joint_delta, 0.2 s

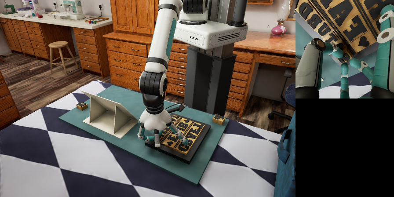R joints -39 65 71 -1 52 15, 538 378 43, -11 -10 -99, 90 40 -14, 22, tips 0 -19 133, 101 -33 139, 11 15 133, -12 15 133, -99 -32 140. Torso joints 741. Base. Camera 847 866 567, -42 -74 -52, -86 51 -4

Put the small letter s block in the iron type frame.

R500505497499498501501t500499500i499501500m500501500r500501500l500500500
